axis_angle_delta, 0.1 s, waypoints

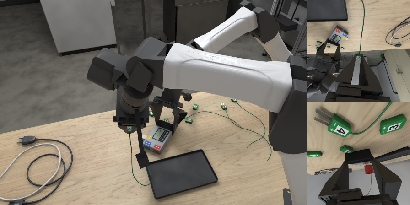R 464 85 24, 14 65 -75, -98 21 0, 64. L 514 258 177, 34 -39 -86, 90 40 18, 15. Camera 321 612 627, 24 -70 -67, -95 -30 -3

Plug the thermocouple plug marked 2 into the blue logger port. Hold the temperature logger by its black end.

right position: -0.1 0.1 0.1; rotation: -0.50 0.04 -0.86 0.7; gripper: 5.4
left position: 3.4 0.1 -2.3; rotation: 0.10 -0.20 -0.97 11.4; gripper: 0.5
